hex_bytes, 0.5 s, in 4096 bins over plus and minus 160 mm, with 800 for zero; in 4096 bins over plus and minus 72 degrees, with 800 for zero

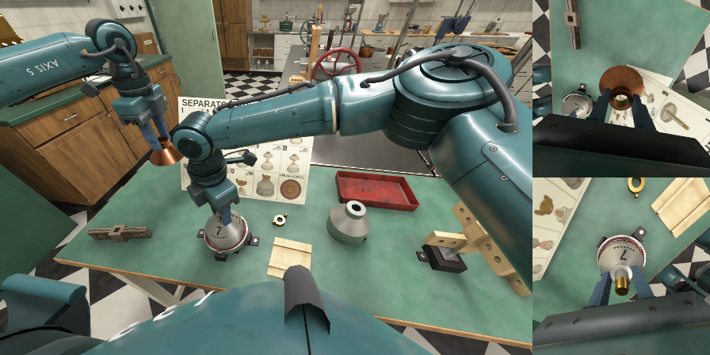R -106 362 253, 0 100 0, 68 0 -73, 37. L -272 261 408, 2 100 1, 9 -1 100, 36. Base. Camera 1357, 0 69 72, 100 0 0

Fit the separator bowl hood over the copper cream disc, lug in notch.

8118117AE8008008002EF7DD7DD805800800800FDD800800800
